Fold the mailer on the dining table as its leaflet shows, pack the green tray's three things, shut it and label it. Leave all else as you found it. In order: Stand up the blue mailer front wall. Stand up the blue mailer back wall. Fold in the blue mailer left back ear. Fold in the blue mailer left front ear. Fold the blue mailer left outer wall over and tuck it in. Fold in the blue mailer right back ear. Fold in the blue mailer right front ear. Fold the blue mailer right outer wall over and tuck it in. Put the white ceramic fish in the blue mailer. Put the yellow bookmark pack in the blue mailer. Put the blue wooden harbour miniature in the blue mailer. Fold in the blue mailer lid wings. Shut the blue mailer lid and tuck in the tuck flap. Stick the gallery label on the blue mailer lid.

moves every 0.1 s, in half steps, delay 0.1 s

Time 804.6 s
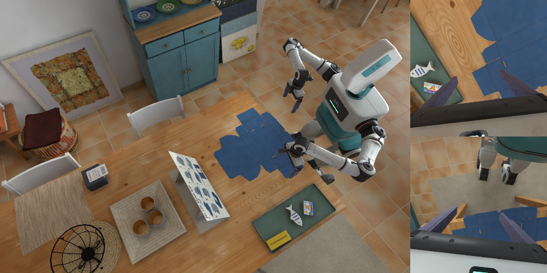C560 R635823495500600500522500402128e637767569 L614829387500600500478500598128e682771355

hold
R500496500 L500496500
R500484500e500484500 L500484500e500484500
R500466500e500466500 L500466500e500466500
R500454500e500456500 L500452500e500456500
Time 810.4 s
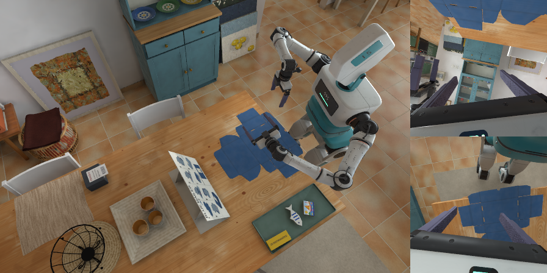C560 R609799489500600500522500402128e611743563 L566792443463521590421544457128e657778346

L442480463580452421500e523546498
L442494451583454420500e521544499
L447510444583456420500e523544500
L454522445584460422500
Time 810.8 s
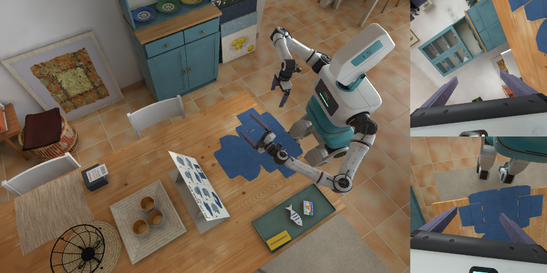C560 R609799489500600500522500402128e611743563 L553789434437500578479596483128e661788345

L465534454585464424500
L476542465585468427500
L488546477582472430500
L497548485580474433500e511526506
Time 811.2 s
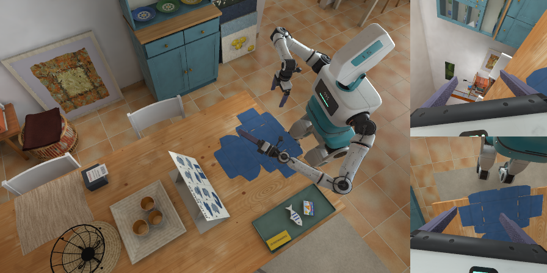C560 R609799489500600500522500402128e611743563 L547797425418499557531583546128e665796346

L503544487580474436500e509518505
L503538484582472440500e506514505
L502532478583472441500e506508502
L503524471586470441500e504500498
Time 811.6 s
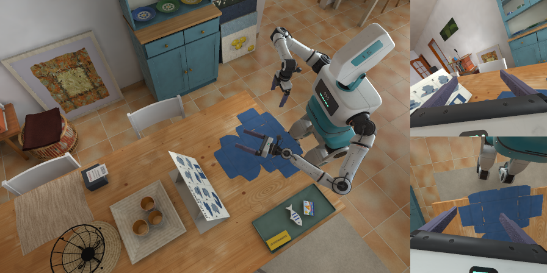C560 R609799489500600500522500402128e611743563 L547806421410510542543521588128e668801347

L502518466586468441500e501494496
L504514467585468446500e499486492
L507510469584468447500e499484492
L513510474581468447500e499484492
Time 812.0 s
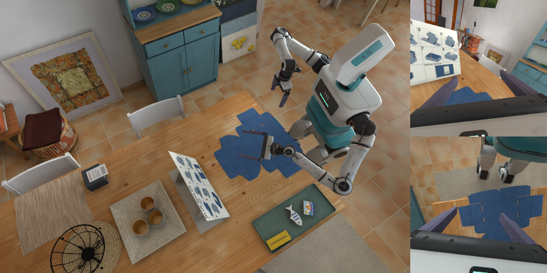C560 R609799489500600500522500402128e611743563 L548810414409526532515448584128e668800347

L521514481577468449500e502484491
L524518486574468450500e502484491
L529520490569468450500e503488493
L536526493563468451500e502488494
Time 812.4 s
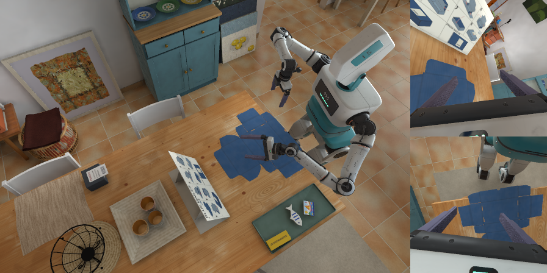C560 R609799489500600500522500402128e611743563 L553813410415543530470413540128e668796345

L542530496559468450500e505490494
L544532497553468450500e505494494
L547532499547468451500e507498495
L548530501542468454500e507496495
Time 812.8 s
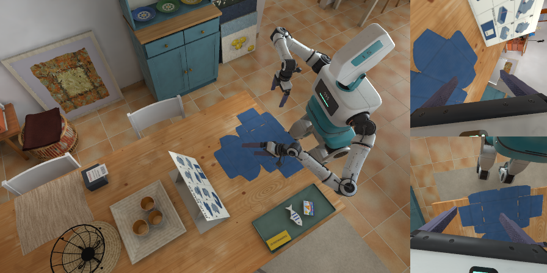C560 R609799489500600500522500402128e611743563 L562820409427560532435425492128e670795343

L550530502538470456500e507496495
L549526503534472458500e507498495
L547522505529474461500e505498497
L545518505526478465500
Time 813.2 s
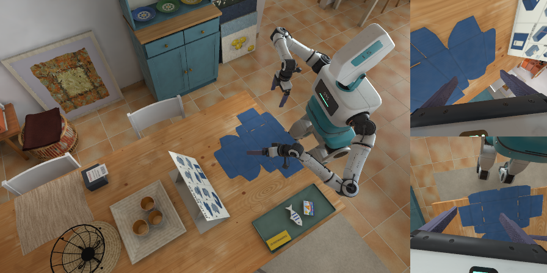C560 R609799489500600500522500402128e611743563 L573825410441573536420456458128e671794342

L542514506524480468500
L539512503518482471500
L535510505514484473500
L529506505513486477500
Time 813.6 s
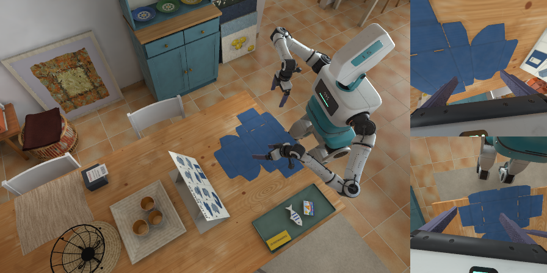C560 R609799489500600500522500402128e611743563 L582828411453579540421483441128e672794342

L525504505509488482500
L522504502507492485500
L516502503506494489500
L509502502
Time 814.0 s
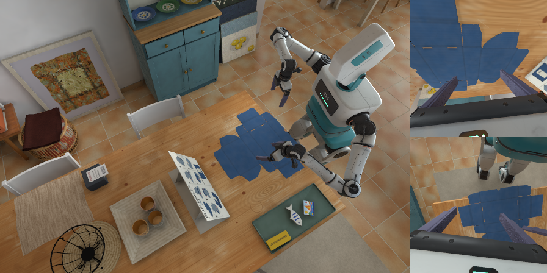C560 R609799489500600500522500402128e611743563 L587829412461582542425498434128e673794341

L504502501501498498500
L500500500
hold
hold
R498504499500504500460
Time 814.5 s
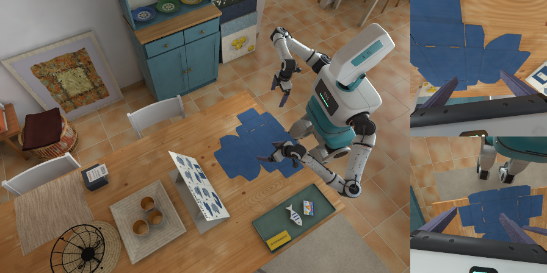C560 R609799489500600500522500402128e611743563 L588830412461582543426500433128e673794341

R496520492500526500460
R494538485500550500460
R492548481500560500500
R491552480500562500460
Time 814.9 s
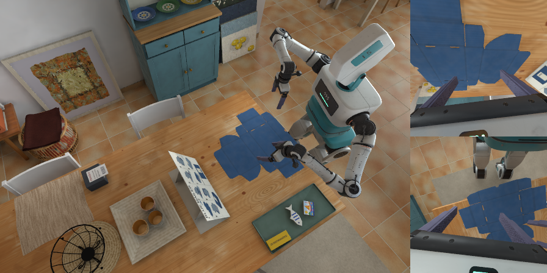C560 R608803487500600500503500400118e610744562 L588830412461582543426500433128e673794341

R491554480500562500460e488508483
R491558480500562500460e488508483
R492566481499562502460e487518481
R492576481499560502462e485526480
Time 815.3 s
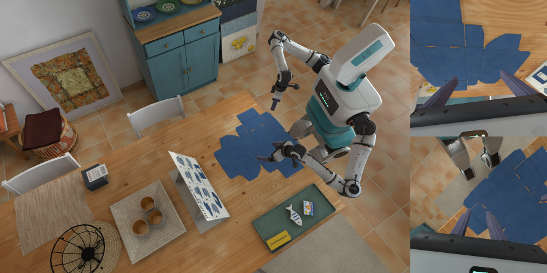C560 R606815483500600501457501410038e607746557 L588829412461582543426500433128e673794341

R491588482500556500500e484532479
R490596484500550500500
R490600487499544502500
R492594491499538502500
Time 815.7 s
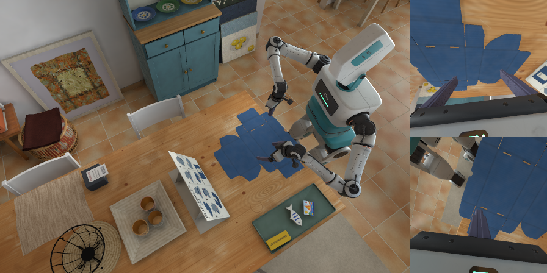C560 R604834479500600501424501435000e603753552 L588830412461582543426500433128e673794341

R495558496499522502500
R498518499499508502500
hold
hold
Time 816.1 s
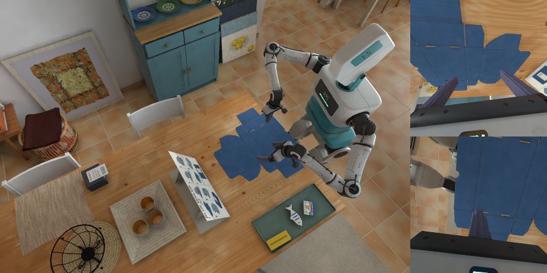C560 R603847478500600500413500450000e601760550 L588829412461582543426500433128e673794341

R500500500
hold
R500508500 L500514500500500500460
R500522500 L502536501500500500460
R500534500 L502554501500500500460
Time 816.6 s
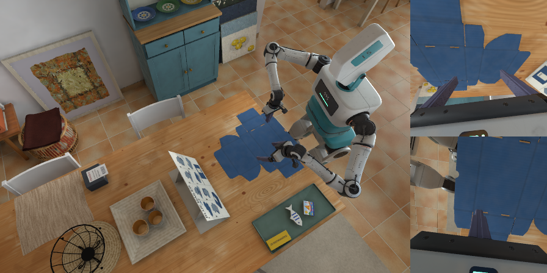C560 R603848478499600500413500450000e601760550 L588831412461582543426500433128e673794341

R500538503 L500558500
R500532503 L500558500
R500524500 L502558501498500499460
R501520498 L502558501498500499460
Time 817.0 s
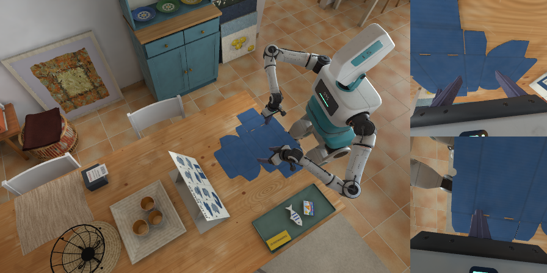C560 R603855478500600500413500450000e601764549 L588843412461582543426500433090e676799342

R500516500 L500556500500500500460
R499514502 L501552498500500500479e507510503
R500514500 L500546500
R496516499500502500500 L488532498500504500500
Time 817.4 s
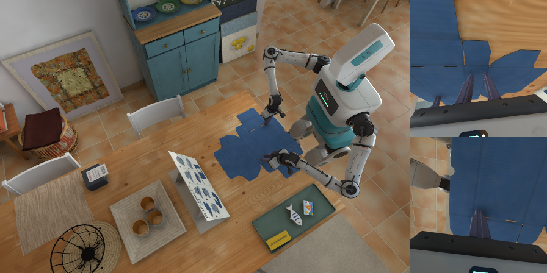C560 R603858478500600500413500450000e600766549 L588855412462582543425500433030e677802344

R490516497500508500500 L470518502500510500500
R484516495500514497500 L453520503498512499500
R479518494501516498500e496500489 L445520504498514499500
R478518492500516500500e494502488 L445522507498514499500
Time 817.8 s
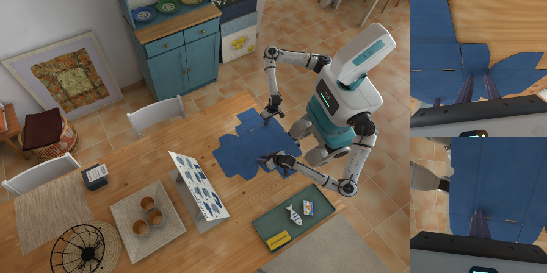C560 R602858477500600500411500455000e600767548 L583857412464582545422500438029e673803346

R476518491499516502500 L445522507500514500500
R476518491499516502500 L447522508500514500500
R476518491500516500500 L447522511498514499500
R476518488500516500500 L447522511498514499500
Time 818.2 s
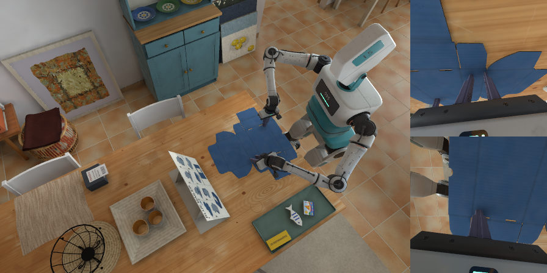C560 R599858476500600500406500465000e600766547 L573857413469582549415500447030e663804352

R476518488500516500500 L446522513498516499500
R476518488500514500500 L449522512500516500500
R476518488500514500500 L449522512500514500500
R479518491499512502500 L460522511500510500500
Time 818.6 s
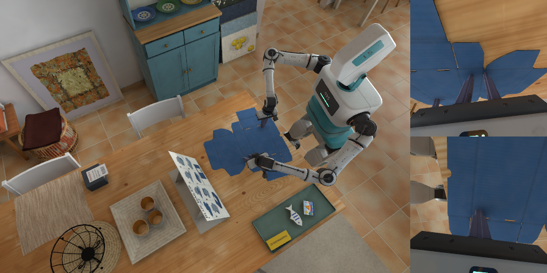C560 R596858474500600500403501476000e599767545 L562857414475582552410500457030e651803361

L478522508498506499500
R491498498 L492522507
R494464498 L495522506500500500500
R518444481500502500500
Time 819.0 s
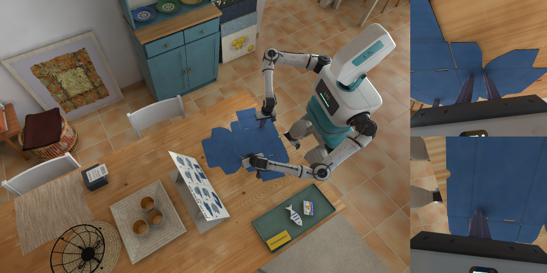C560 R593858473500600500402500481000e599767544 L557857415478582553408500462030e645801366

R551458456500504500500
R573482438
R581494432500504500500
R585500430500506500500
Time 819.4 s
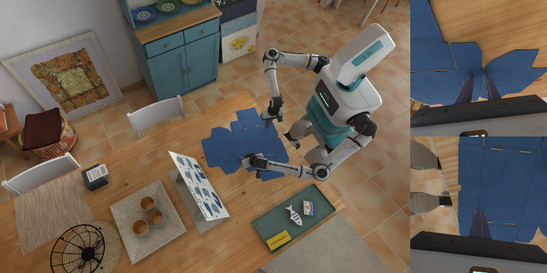C560 R603849465500600500401500483000e598763537 L557857415478582553408500462030e645801366

R585500430e499498409
R585500430501504498500
R585502430500504497500
R565502445498504499500
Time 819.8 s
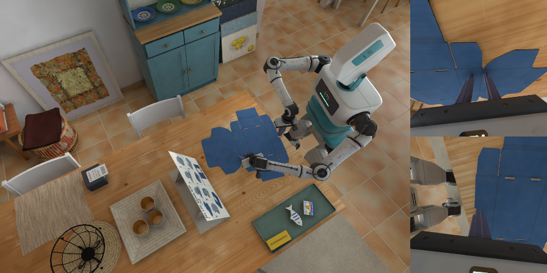C560 R622849449499600501401499486000e598763518 L557857415478582553408500462030e646800367

R529500474
hold
R497502500
hold
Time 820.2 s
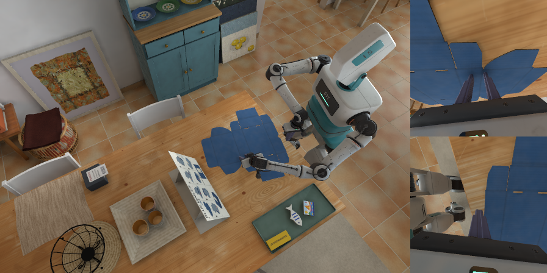C560 R631849442499600500401499488000e599764508 L557857415478582553408500462030e646800367

R499516502
R499540507501498498500
R499552507
R497546503
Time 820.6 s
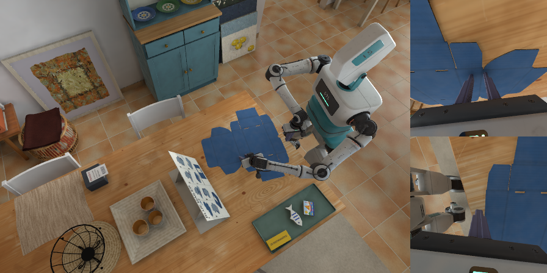C560 R631853443500600500401500488000e599766508 L557857415478582553408500462030e646800367

R496530499
hold
R493504499
R486502499
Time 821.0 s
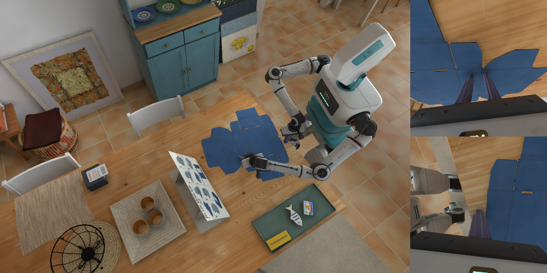C560 R631859443500600501401500487000e599770508 L557857415478582553408500462030e646800367

R477502497
R474502494
R478498495490500500500
R485490496476498498500
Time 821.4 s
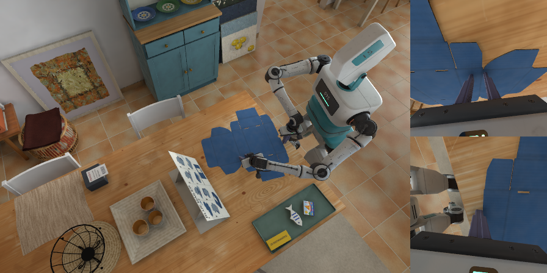C560 R628859443500600501401500487000e599770508 L557857415478582553408500462030e646800367

R488482496466498498500
R489482494460498498500
R488486496460494501500
R488488496465490508500 L507522503
